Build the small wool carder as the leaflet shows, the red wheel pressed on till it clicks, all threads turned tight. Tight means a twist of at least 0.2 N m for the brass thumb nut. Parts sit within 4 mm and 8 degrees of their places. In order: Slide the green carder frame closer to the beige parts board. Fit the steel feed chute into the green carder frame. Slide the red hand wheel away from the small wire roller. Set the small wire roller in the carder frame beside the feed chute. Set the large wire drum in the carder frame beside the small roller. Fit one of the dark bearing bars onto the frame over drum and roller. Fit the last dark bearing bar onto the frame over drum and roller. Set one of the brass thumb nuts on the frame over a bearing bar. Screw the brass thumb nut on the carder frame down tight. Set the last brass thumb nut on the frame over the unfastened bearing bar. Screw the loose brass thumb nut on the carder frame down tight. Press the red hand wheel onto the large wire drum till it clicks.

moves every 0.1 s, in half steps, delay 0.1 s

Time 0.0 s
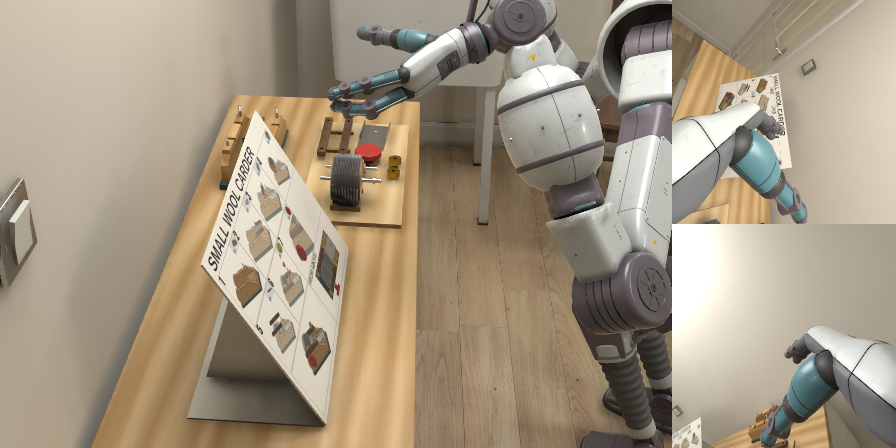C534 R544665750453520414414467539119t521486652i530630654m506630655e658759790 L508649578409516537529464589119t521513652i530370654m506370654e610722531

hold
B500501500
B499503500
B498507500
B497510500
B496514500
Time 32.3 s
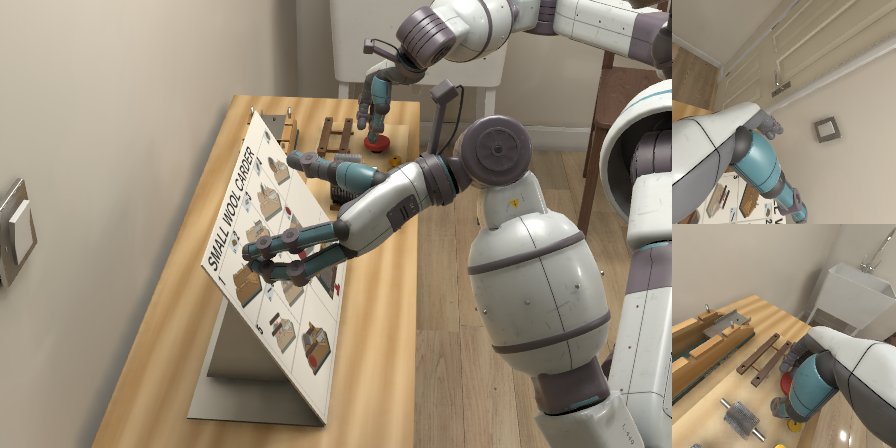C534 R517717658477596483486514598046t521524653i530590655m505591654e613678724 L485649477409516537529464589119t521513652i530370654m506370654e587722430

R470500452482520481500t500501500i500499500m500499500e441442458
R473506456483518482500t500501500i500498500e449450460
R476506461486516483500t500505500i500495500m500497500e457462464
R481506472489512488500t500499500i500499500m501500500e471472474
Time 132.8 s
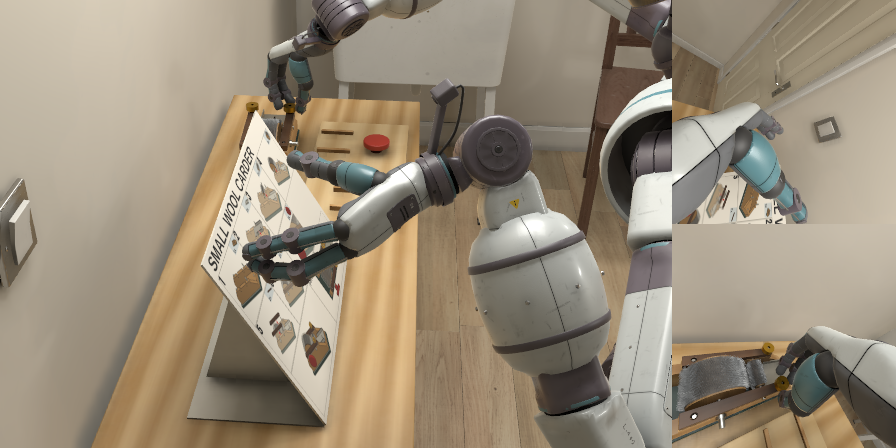C534 R479709671498600500432499573024t516537652i535584654m509578652e598634707 L485649477409516537530464589119t521514652i530370654m506370654e587722430

Rt503499501m500501501
hold
R500496500
R500486500t500500501e502486496
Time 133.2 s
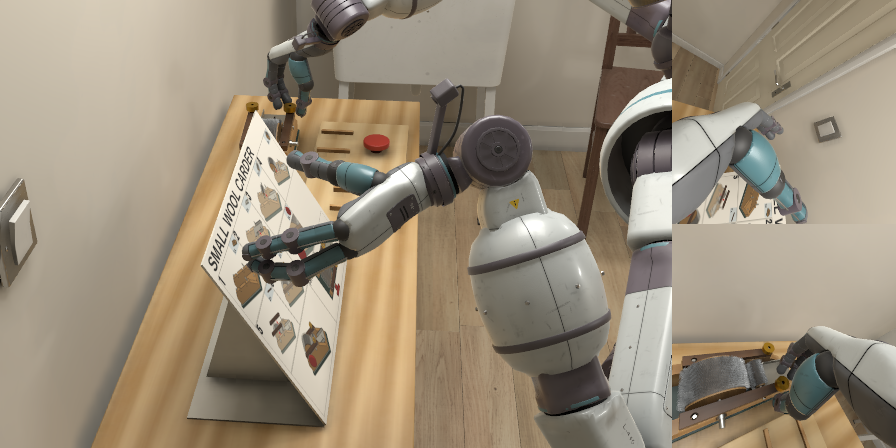C534 R479709671498600500432499573034t521531653i534585655m509585654e598634707 L485649477409516537530464589119t521514652i530370654m506370654e587722430

R513476498t500496500i500504499m500504500
R531472496t500493500i500507499m500508500
R554476495t500490500i500510500m500510500
R578486494499502498500t500489500i500511500m500511500e545478528
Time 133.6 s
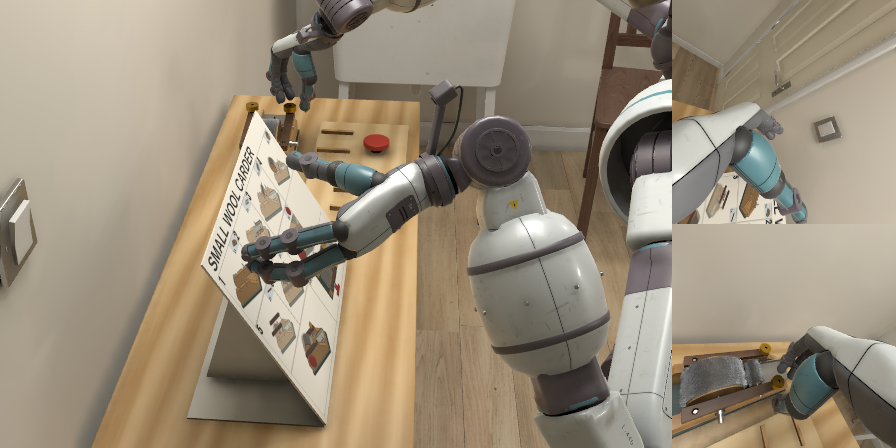C534 R482705671498600500432499573040t521528653i534588654m509588654e601631708 L484649477409516537530464589119t521513652i530370654m506370654e587722430

R593496491t500489500i500511500m500510500e556476533
R599500489499504498500
R596516489
R590532490e543504529
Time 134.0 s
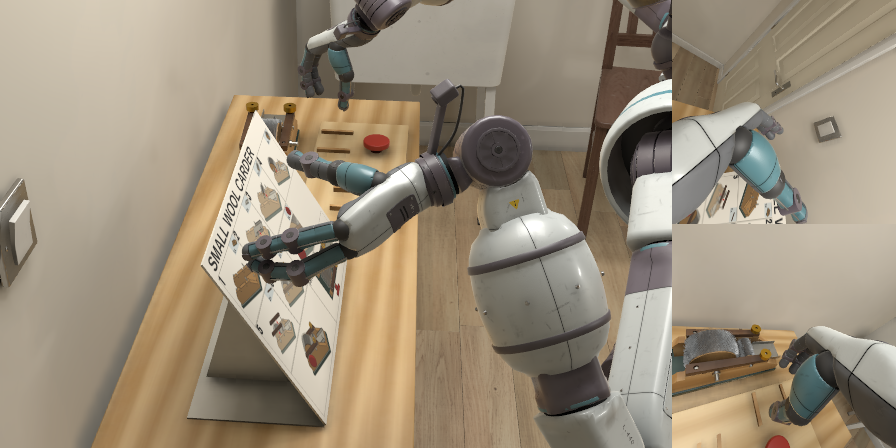C534 R500703669498600500433499575065t521515653i534601654m509601654e612627715 L485649477409516537530464589119t521513652i530370654m506370654e587722430

R578550491499502496500e530512523
R567560492e521520520
R552556494499502498500e512522514
R534542497499502498500
